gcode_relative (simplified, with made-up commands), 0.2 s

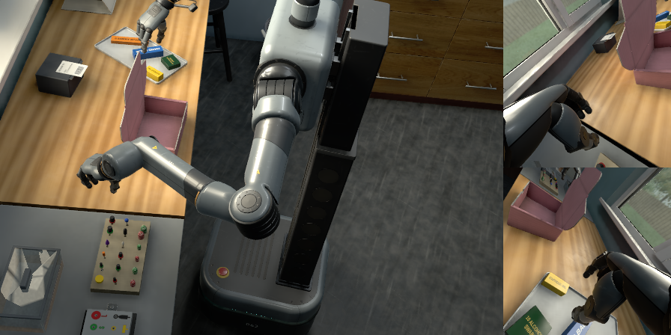R 541 -308 871, 12 1 -99, 48 87 7, 39, tips 17 8 124, 27 83 125, 6 44 75, -13 40 67. L 466 320 883, -3 -8 -100, -90 43 0, 39, tips 16 -19 124, 26 -74 125, 6 -74 125, -15 -75 121. Base. Camera 30 1249 2095, 5 -67 -74, -98 -19 11

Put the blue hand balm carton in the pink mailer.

T1 G91 G1 X12.8 Y-11.1 Z-0.9 A-1.6 B-5.1 C12.1 S37.3
T2 G91 G1 X0.0 Y0.0 Z0.0 A0.0 B0.0 C0.0 S39.0
M100 (base) -0.1 0.0 0.0
